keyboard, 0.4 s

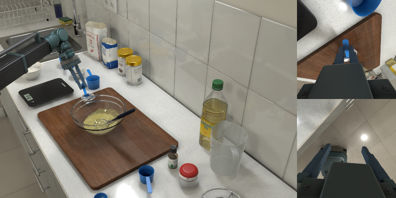R -58 798 223, -1 100 0, -24 0 -97, 80. L -307 767 1277, 40 87 -31, 91 -32 26, 11. Camera 1748, -1 55 84, 100 1 0

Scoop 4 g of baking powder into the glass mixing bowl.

L> a2 r7 w2 k8 q5 j3 x11
